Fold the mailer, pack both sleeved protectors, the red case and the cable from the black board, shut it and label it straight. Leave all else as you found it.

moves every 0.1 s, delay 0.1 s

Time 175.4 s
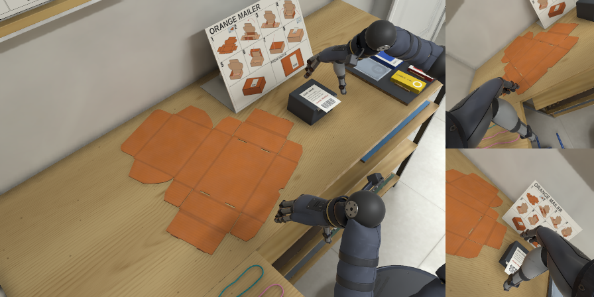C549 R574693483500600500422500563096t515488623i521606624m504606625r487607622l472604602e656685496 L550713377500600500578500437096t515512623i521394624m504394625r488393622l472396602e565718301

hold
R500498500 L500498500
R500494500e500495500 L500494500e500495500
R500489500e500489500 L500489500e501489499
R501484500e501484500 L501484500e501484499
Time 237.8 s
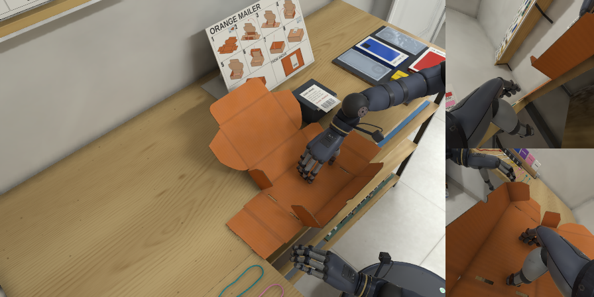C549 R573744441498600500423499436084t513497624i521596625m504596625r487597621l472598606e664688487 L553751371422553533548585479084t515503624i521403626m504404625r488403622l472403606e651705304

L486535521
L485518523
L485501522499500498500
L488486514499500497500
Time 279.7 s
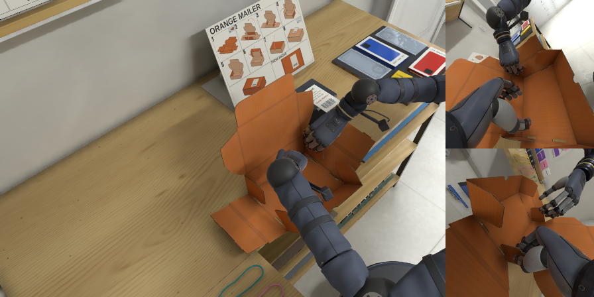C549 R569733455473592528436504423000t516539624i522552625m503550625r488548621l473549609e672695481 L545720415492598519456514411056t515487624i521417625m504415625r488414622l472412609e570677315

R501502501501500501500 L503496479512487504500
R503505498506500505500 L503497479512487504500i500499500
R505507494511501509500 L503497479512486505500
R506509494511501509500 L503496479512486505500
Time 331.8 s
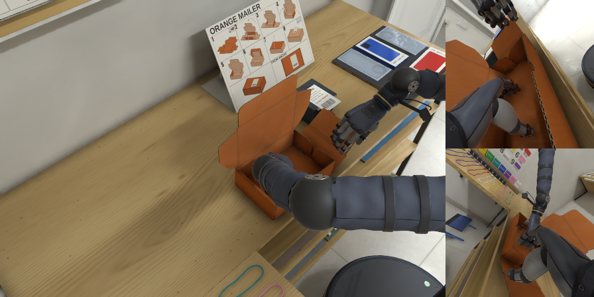C549 R592718445475597496419476446062t515508624i521585625m504585625r488586622l473588609e697698477 L539743430487598512442503418086t515504624i521404625m504404625r487403622l473406607e541644349

R514504503497514512500 L499512497
R512504503497514512500 Lt501496500
R513505503497514512500 Lt501495501
R513504503497514512500 Lt502495501
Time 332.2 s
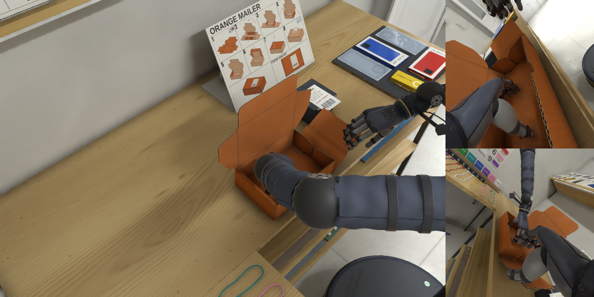C549 R599719446456590497416458465062t515508624i521585625m504585625r488586622l473588609e717693463 L540744431486598512443502418087t514506624i520403625m504404625r487403622l473406607e541644350

R513504503496514511500 Lt502494501i501501501
R513504503496515511500
R513504504497515512500 Lt502494501
R513505504497514512500 Lt502493501
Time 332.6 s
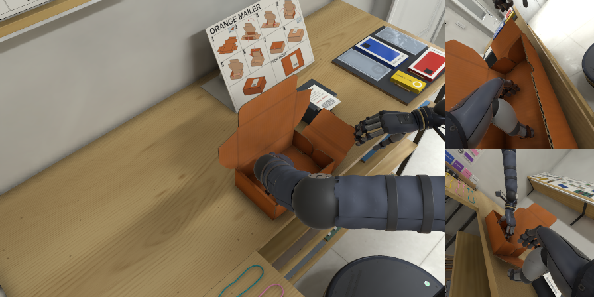C549 R605720447441581503420442486062t515508624i521585625m504585625r488586622l473588609e730686449 L539744430486598512443502418087t514505624i521403625m504404625r487403622l473406607e541644349

R513506504496514512500 Li501502500
R512509504496514512500
R512515505496514512500 Lt502492501i501503500
R509526508497512509500 Lt502492502
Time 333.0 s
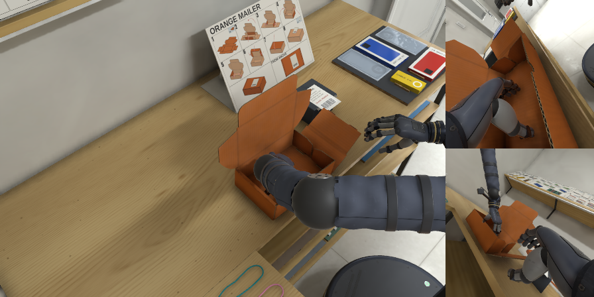C549 R611722449429569513431428506062t515508624i521585625m504585625r488586622l473588609e736680442 L539744430486598512443502418087t514505624i521403625m504404625r487403622l473406607e541644349

R504539512499507505500 Lt502491502
R500536511500503502500e487514514
R499519507e493507509 Lt503491502i501504501
hold
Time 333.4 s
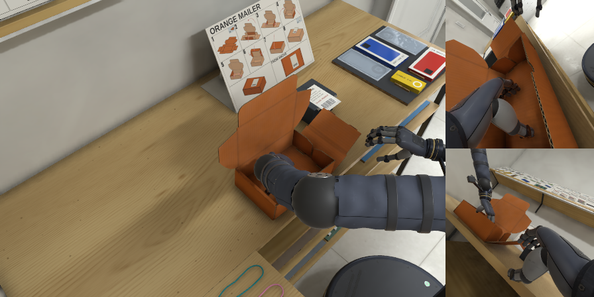C549 R614735453424562521440421516062t515508624i521585625m504585625r488586622l473588609e733684443 L539744430486598512443501418087t515505624i521402625m504404625r487403622l473406607e541644350

Lt502490501
Li501504501
R497501501499500500500 Lt503489501i501505501
R496501502
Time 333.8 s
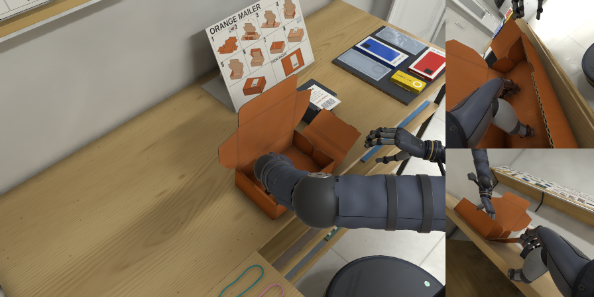C549 R615737454424562521440422516062t515508624i521585625m504585625r488586622l473588609e732684444 L539744430486598512443501418086t515504624i521402625m504404625r487403622l473406607e541644350

R489502510500501500500
R481503519500502500500
R478502520500500500500 Lt503488502i500506501
R478498516500498499500
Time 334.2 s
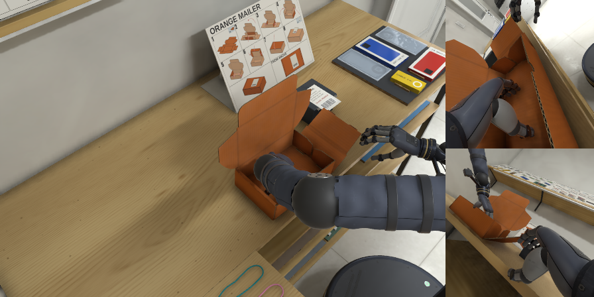C549 R610737458424562521441421517062t515508624i521585625m504585625r488586622l473588609e729687444 L539744430486598512443501418086t515504624i521402625m504404625r487403622l473406607e541644350

R481489506499494497500 Li500507502
R483481497499490495500 Lt503487502
R483479493499489494500
R482479493499488494500 Li501508501
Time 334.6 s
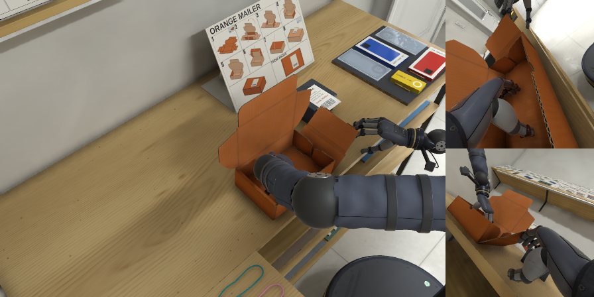C549 R603733460425565514437424512062t515508624i521585625m504585625r488586622l473588609e727689450 L539744430486598512442502418086t515504624i521402626m504404625r487403622l473406607e541644350

R481481492499487494500 Lt501492501i500503500m500501500
R480483491499487493500 Lt501489501i500504501m500503500
R478486489500487493500 Lt501483501i500507501m500504500
R476488488500486494500 Lt501484501
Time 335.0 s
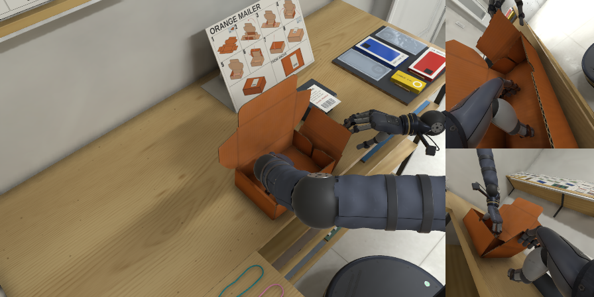C549 R596724455430572500428430500061t515508624i521585625m504585625r488586622l473588609e723690458 L539744430486598512442502418086t515504624i521402625m504405625r487403622l473406607e541644349

R475492488500486494500i500501500 Lt501487502i500506501m500501500
R477495489501487494500 Lt501491501i500506501m500499500
R485498494501492496500 Lt501493501i500505501m500498500
Lt501494501i500503500
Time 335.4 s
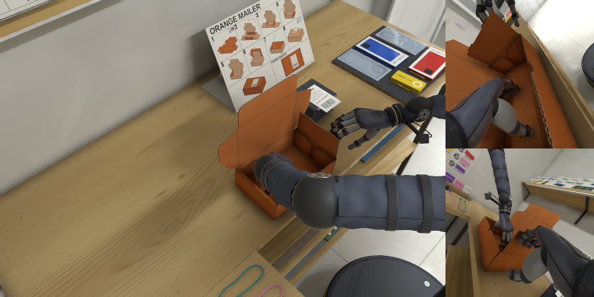C549 R586721449438578488424437484061t515508624i521585625m504585625r488586622l473588609e712694470 L539744430486598512443501418084t514504624i520402625m504407625r487403622l473405607e541644349

Ri500502500 Lt501495501m500498500
Lt501495501i501502500
R497501501 Lt501496501
Li501501501
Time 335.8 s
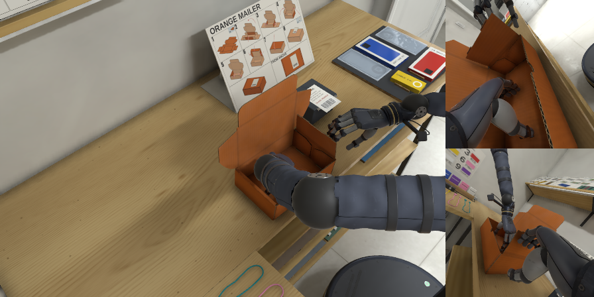C549 R586720448440579487424438482062t515508624i521585625m504585625r488586622l473588609e711694472 L539744430486598512442502418086t514505624i520403625m504405625r487403622l473405607e541644350

R493501497502498497500e493506496 Lt501496501
R485501492506494494500e480513496
R479503489510491492500e470515501 Lt501495501
R477507490511489492500i501502500e465512509 Lt501492501i501503500m500501500
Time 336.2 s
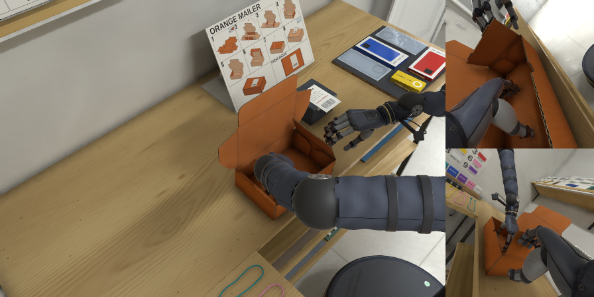C549 R582720446445582488422444474061t515508624i520584625m504585625r488586622l473588609e707697470 L539744430486598512443502418086t514505624i520404626m504405625r487403622l473405607e541645349

R479511492512488492500 Lt501490501
R481515494513488493500i502504500
R485519496512490494500 Lt501492502
R489521498512493495500 Lt501493501i500503501
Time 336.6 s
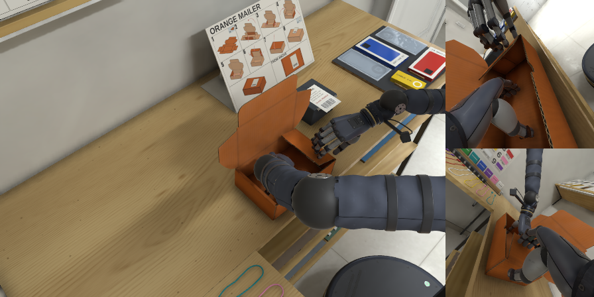C549 R575725443455589496423459451062t515508624i521586625m504585625r488586622l473588609e692700475 L539744430486598512443502418086t514505624i520403625m504405625r487403622l473405607e541644349

R492517499509496497500 Lt501494501i500502501m500499500
R495509500504499498500 Lt501495501
Ri500499500 Lt501496501
hold
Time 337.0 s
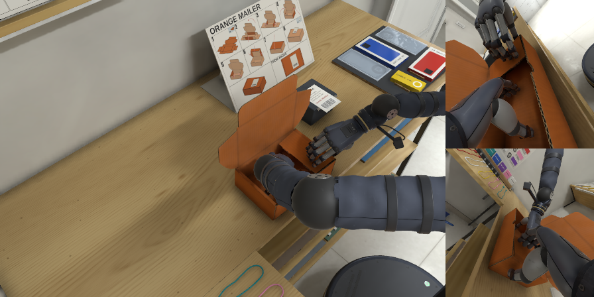C549 R573731442458591504424468444063t515508624i522588625m504585625r488586622l473588609e686702476 L539744430486598512443502418086t514505624i520403626m504405625r487403622l473404607e541644349

R498502501500500500500i499498500
Ri499498500 Lt501494501i501502500
Ri499497501 Lt501493501i501503500
R498501501500501499500t500506500i500494500m500495500r500495500l500496500 Lt501492501
R497500499499503499500 Lt501493501i501503501
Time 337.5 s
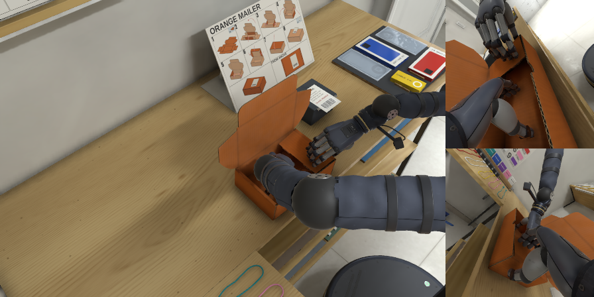C549 R573731442458591503424467444063t515508624i521587625m504585625r488586622l473588609e686702476 L539744430486598512443502418086t514505624i520403625m504405625r487403622l472404607e541644349

R496501499500504498500m500495500l500496500 Lt501494501i501502501
R496503499503502494500t500499500i500495500m500495500r499495500l500497500 Lt501495501
R497504500505500491500t501499500i500495500m500495500r499495500l500496500 Lt501496501
R497505501505500490500i500495500r500495500 Li501501500
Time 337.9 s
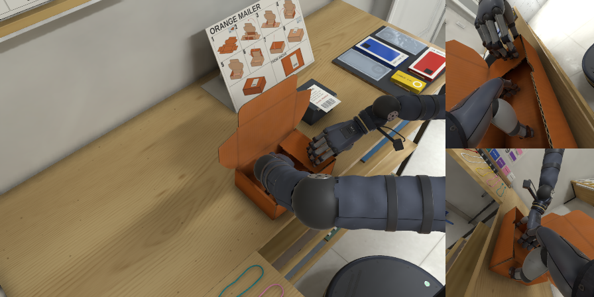C549 R573731442462592506421471446054t514512624i521583625m504579625r488580622l473583610e685704472 L539744430486598512443502418086t514505624i520403625m504405625r487403622l472404607e541644349

R497507501505501489500i500499500m500499500r500494500l500497500
R497510501506501487500t500508500i500497500m500499500r500498500l500496500 Lt501496501
R497511501505501488500
R498510502504501490500
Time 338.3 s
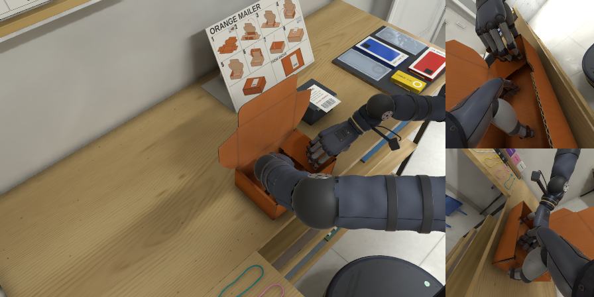C549 R573733442477596514417489445050t515513624i521579625m503576625r487573622l473578610e677705471 L539744430486598512443502418086t514505624i520403625m504405625r487403622l472404607e541644349

R499509503502501491500
R499509503501502493500 Lt501497501
R499508503500502495500
R500507504499502496500 Lt501496501
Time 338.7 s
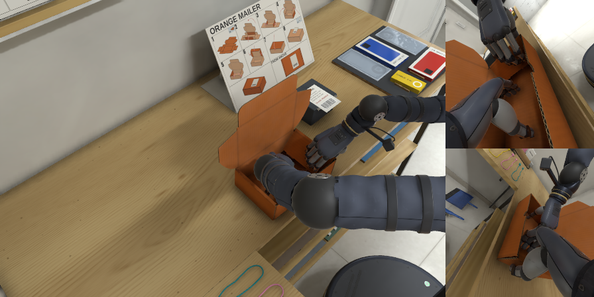C549 R574737443490598519415501447043t515519624i521577625m504576625r487574622l473576610e672706470 L539744430486598512443502418086t514505624i520403625m504405625r487403622l472404607e541644350

R500506504497503497500 Lt501493501i501502501
R500506504496503499500 Lt501491501i500504501m500501500
R501507504496504500500t500505499i500496500m500495500r500498499l500496500 Lt501490501
R501507505495504501500
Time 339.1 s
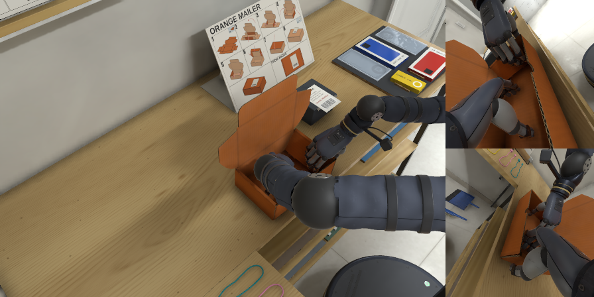C549 R575739443494599516414502450043t515519624i521577625m504576625r487575622l473576610e672706470 L539744430486598512443502418086t514505624i520403625m504405625r487403622l472404607e541644349

R501506505496499501500i500496500r500499500l500496500 Lt501491501
R501504504498490500500t500503500i500497500m500496500l500496500 Lt501493501i501503500
R501504503499483499500t500503500i500497500 Lt501494501m500499500
R500503502499488499500t500504500i500497500m501495500r500499500e496495511 Lt501495501
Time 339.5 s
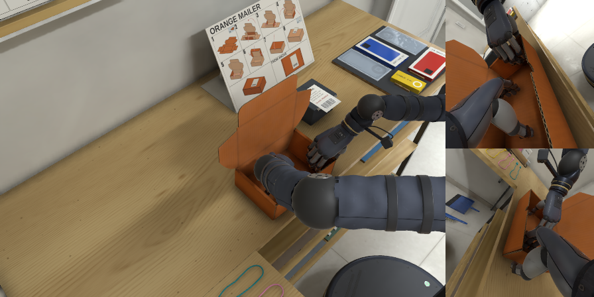C549 R576740444492599511416499446034t515524623i521572625m503573625r487574622l473571610e674705472 L539744430486598512443502418086t514504624i520402625m504405625r487403622l472404607e541644349

R499501501500495499500t500505499i500495499m501494499r500498500l499498500 Lt501496501i501502501
R499502500500499499500t500506499i500494499l499497500
R499502501t501506499i500493499m500493499l500497500 Lt501496501
Rt501506499i500493499r500498500
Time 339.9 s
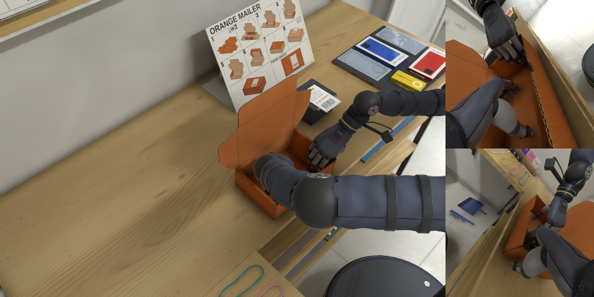C549 R576740445492599510422500437027t515529623i521571625m504571625r487572622l472568610e673703475 L539744430486598512443502418086t514505624i520403625m504405625r487403622l472404607e541644350

R498501501t501506499i499493499m500493499l500498500 L498501501500500500500
Rt500507498i499491498m500492498r500498499l500498500
Rt500509497m500492498r500498499l500498500 L499502502
Rt500512496i500492498r500498500l500498500
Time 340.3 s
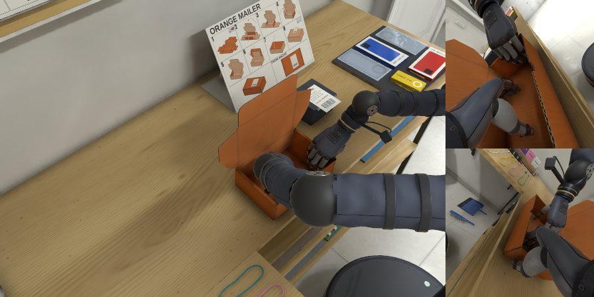C549 R576741445492599509422500437022t516531623i521568625m504568625r487570621l472565610e672704475 L539744431486598511443501418083t515502625i521404626m504405625r487403622l472404607e541643350

Rt501513496i500492498
Rt501509498i500494499m501495499 Lt500498500
Rt500502500i500498500m500498500r500501500l500501500 Li500501500
Rt500499500i500501500m500501500r500502499l500502500
Rt500499500i500501500r500501499
hold
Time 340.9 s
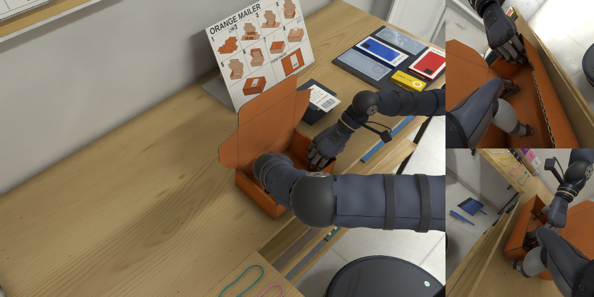C549 R576740445492599509422500437024t516530623i521569625m504569626r487570621l473565610e673703475 L539744431486598512443502418083t514502624i521404626m504405625r487403622l472404607e541644350

R500501501r500499500l500501500 Lt501499500
hold
R500501501500499500500t499501501r500497501l500494500 L500503499
R502503502500494500500r500497501l500494500 L501509498500500499500i501500500
R503504503500491500500r500496501l500494500 L501514496500501498500
R502504503500493499500t500502501r500501500l500500499 L501514496
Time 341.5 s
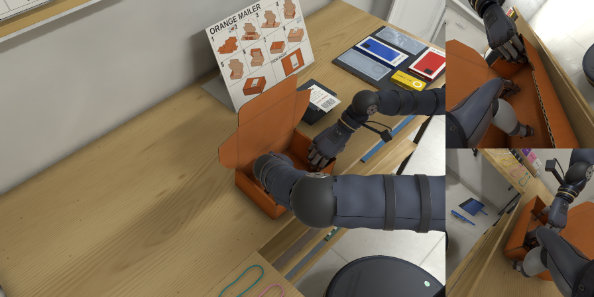C549 R576741445491599509424499435025t515530624i521570625m504570626r487568621l472563610e672703476 L539744431486598512443502418084t514503624i521404626m504405625r487403622l472404607e541644350

Rt500503501i500499500 L500514496
R501504501500500499500t500503500 Lt502499501i501500500m500499500
R501503501t500505500 Li501500500
Rt500505500
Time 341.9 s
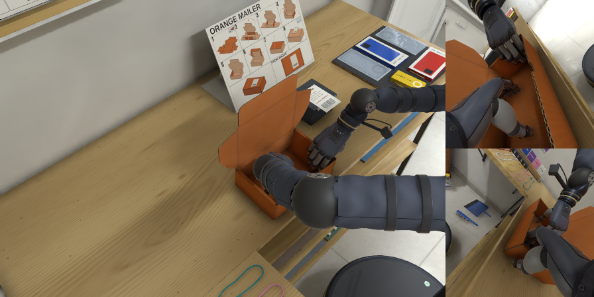C549 R576741445490599509428499430024t515532625i521573626m503571626r487569622l472563609e672702478 L539744431486598512443502418084t513503624i520404625m504404625r487403622l472404607e541644350

Rt501505498i500495499m501497499l501504500
R500502501t502513495i500490498m501494498r501498499l501503500
Rt502517493i500487497m501492497r501497499
Rt501513495i500490498m500493498
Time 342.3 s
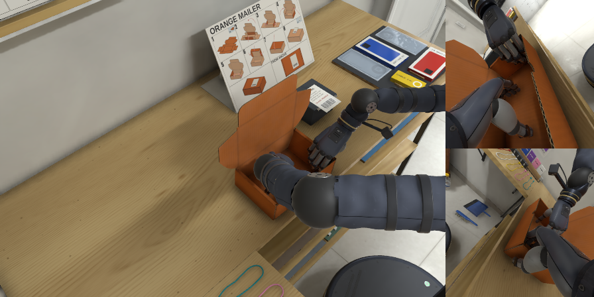C549 R576741445490599509428499430022t515535624i521573626m504572626r487570622l473566609e672702478 L539744431486598512443502418084t513503624i520404625m504404625r487403622l472404607e541644350

Rt501510496i500491498m500494498r500498500
Rt501508498i500492499m500495499r500499500
Rt501507498i500493499
R500501501t501510496i500491498m501494498r500498500
Rt502521492i500485497m501491498r500497499l500499500
Rt503528487i499481495m501488496r500495499
R500500501
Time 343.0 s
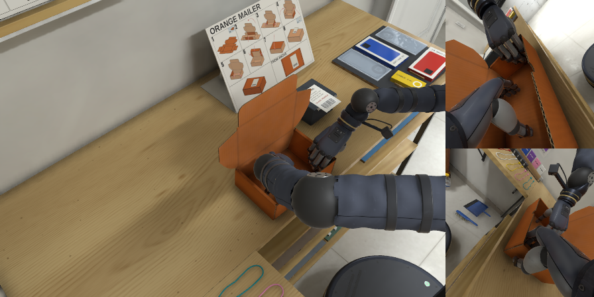C549 R576741445490599509428499430021t515536624i521572626m504571626r487569622l473566609e672702478 L539744431486598512443502418084t513503624i520404625m504404625r487403622l472404607e541644350

hold
R499499500i500482495r500496499
R498499499r500496499
Rm500493498l500499500
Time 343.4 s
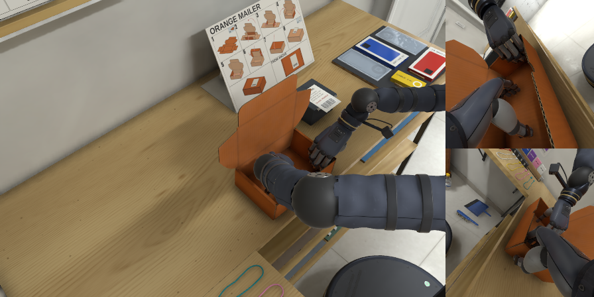C549 R577741446491599509428500430013t515539623i520568625m504567624r487566621l473565609e672702479 L539744431486598512442502418084t513503624i520404625m504404625r487403622l472404607e541644350

hold
Rt504525488r500498500
hold
Rm500495498r501498500l500499500
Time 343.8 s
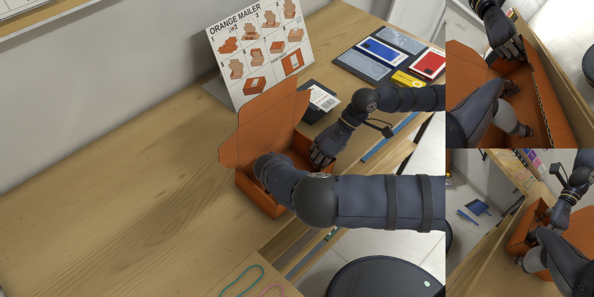C549 R577741446491599509428500430009t515541622i521565624m504564624r487564620l473564609e672702479 L539744431487598512442502418085t513504624i520404625m504404625r487403622l472404607e541644350

Rm500495498r501497500
Rm500495499
Rt503523489i499489497r500497499l500499500
Rr500497499
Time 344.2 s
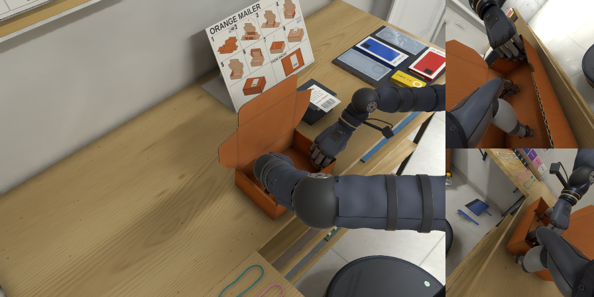C549 R578741446492599509428500430004t515543622i521562624m504562623r488562621l473563609e672702479 L539744431487598512442502418085t512504624i520405625m504404625r487403622l472404607e541645349

Rt503523489i500489497r500497499
R495498499498499501500t503520491i500491497
R495499501492499504500t502515494i500494498m500498500r500498500
R495500503486500507500t501511496i500496499m501500500r500499500
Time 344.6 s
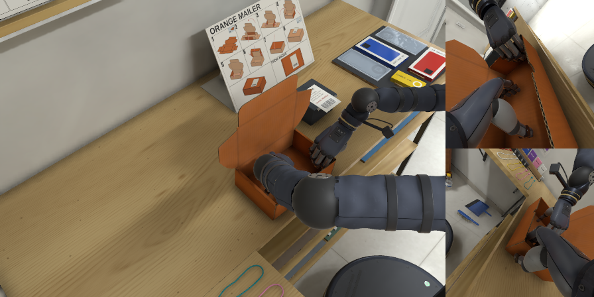C549 R577741446491599508429500430004t515542622i521562624m504562624r488561621l473563609e672702479 L539744431487598512442502418085t512504624i520405625m504404625r487403622l472404607e541645349

R495501504485500510500t501509497i500498499m500501500
R496504503487500512500t500507498i500499500m500501500
R496506502488500513500t499506498i500501500
R496507502490500512500
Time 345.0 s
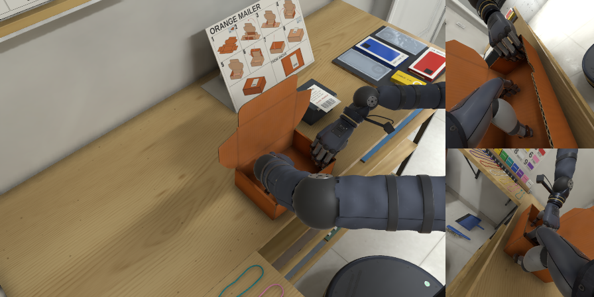C549 R577741446478597489431477432006t516541623i521562624m504563624r488561621l473563609e680700480 L539744431486598512442502418085t512504624i520405625m504404625r487403622l472404607e541645349

R496506502494501507500t499506498r500499500
Rt499506498l500499500
Rl500499500
Rt498506498r500499500 L499514497
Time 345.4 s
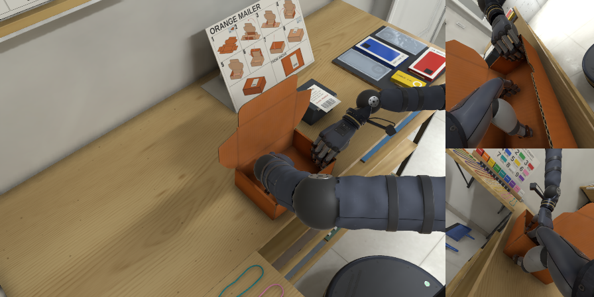C549 R577741446468593480434464434010t516539623i521565625m504563624r488561621l473565609e683700480 L539744431486598512443502418085t512504624i519404625m504404625r487403622l472404607e541645350

Rt499509497i500497500l501499500
Rt500519493i500492498m500497499r500498499l501498500
Rt501528487i499487496m500494498r500496498
hold
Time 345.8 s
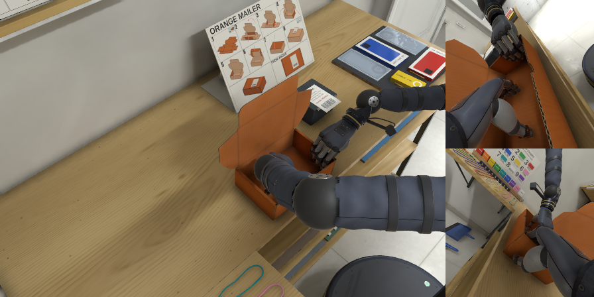C549 R577742446468593481434464434009t516539623i521564625m504562624r488561621l473565609e683700480 L539744431486598512443502418085t512504624i519404625m504404625r487403622l472404607e541645350

Ri499491497l500497499
R496507501i500492498
R496510501
R496512502
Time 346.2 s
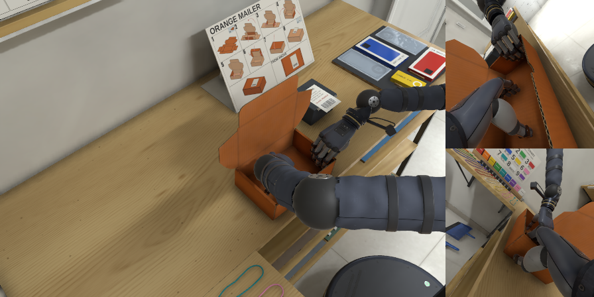C549 R577742446469593481434465434006t516540623i521561623m504560624r488560621l473564609e683700480 L540744431486598512443502418085t512504624i519404625m504404625r487403622l472404607e541645350

R496515502t503528486i499489496r500498500l499500500
hold
hold
hold
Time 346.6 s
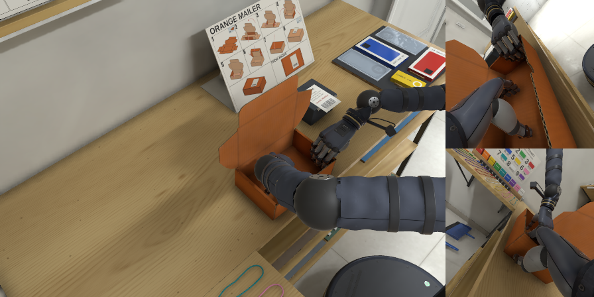C549 R577742447468593482434464434005t516541623i520562623m504561624r487561621l472566609e683700480 L540744430486598512443502418084t511504624i519404625m504404625r487403622l472404607e541645350

R495516501t502521491i500492499m500498499l500499500
R495518501t501516494i500495500m500499500
R496520501t500513495i500496500m500501500r500498500
R496521501t500511497i500496500r500499500l500500501
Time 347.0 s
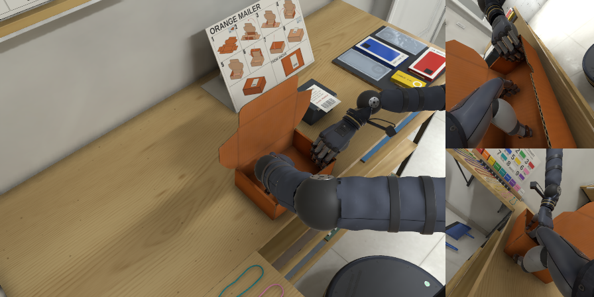C549 R577742447468593482434464434007t516540623i520564624m504561624r487561621l473566609e683700480 L540744430486598512443502418085t511504624i519405625m504404625r487403622l472404607e541645350

Rt500509497i500496499m500501500
Rt500508498i500496500l500499500
Rt500508498i500497500m500501501
hold
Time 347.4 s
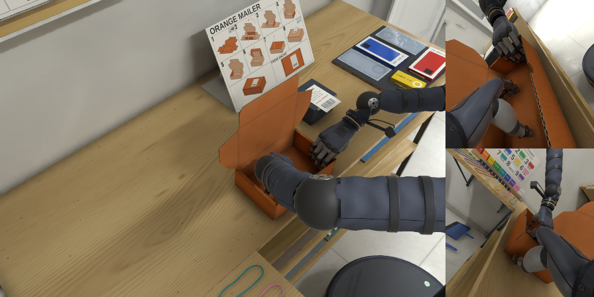C549 R577743446467593481434463434011t516538624i520566625m504562624r487561622l472568609e683700479 L540744430486598512443502418084t511504624i519404625m504404625r487403622l472404607e541645350

Rt500508498m500501500l500499500
Rt500508498
Ri500496499
Rl500499500
R498516502t500511497i500495499 L498510498
R498510502t501520492i500490497m501497499r500499499 L498490498
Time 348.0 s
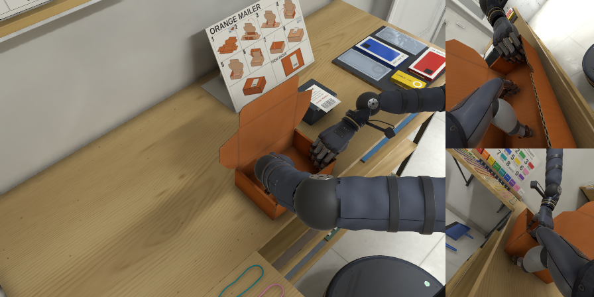C549 R576743446467593481434463435013t516537624i520567625m504563624r487560622l472568609e683700479 L540744430486598512443502418084t511503624i519404625m504404625r487403622l472404607e541645350

R498504502t503530486i500484496m501494498r500497499l500498500 L498467498501501497500
R498502501t503530485i500485496 L497449499507501495500t503500500
R497501499t502526487i500489497m500495498r501495499l500498500 L498447496512501492500
R496500503499498501500i499487496m500494498r501495498l500498500 L496457488514497490500
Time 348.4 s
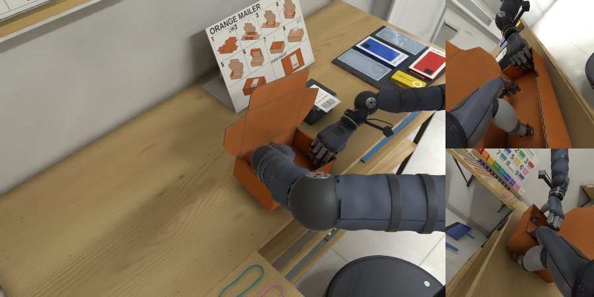C549 R576744447468593480434464435004t517543622i521562624m505562624r487561621l472566609e684700480 L539729430491598518442510419084t515502624i521404625m504404625r487403622l472404607e540637344

R494500510499496501500 L493472481514492490500
R490501517500495500500l500498500 L491485478513488492500
R487501521500494500500 L491493477512486493500
R486500524499493500500 L490496475511485494500t499502500
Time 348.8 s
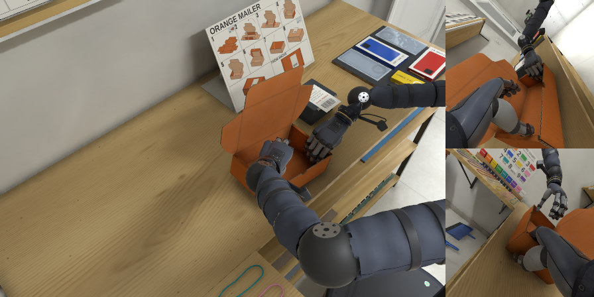C549 R572744452469593478438463431004t517543623i520562624m504561624r487560621l473564609e679700482 L537717423499593537455533417081t516499625i521404625m504404625r487403622l472404607e541640323

R485501526499492500500 L489497472510484495500t498507499
R484501530500492501500 L487498469508482496500t495516498
R483501529499492502500 L490499471506482497500t498511498
R482501527498492501500i500486495m500494498r500498500l500498500 L490498473503482498500t500502500
